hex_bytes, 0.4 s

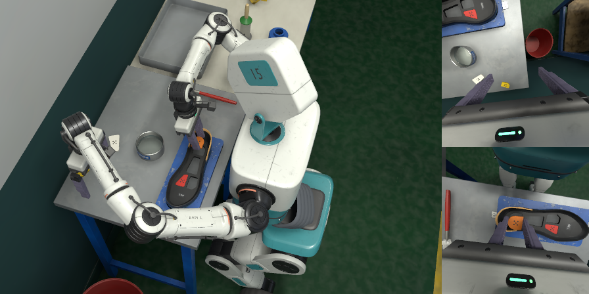R -39 1449 907, 20 98 -3, -30 3 -95, 40. L -337 1338 714, 0 100 0, -31 0 -95, 128. Base. Camera 1530, 2 85 52, 100 -3 0

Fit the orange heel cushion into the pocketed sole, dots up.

7CB8209AC85387681EC79800800800800800800000800800800
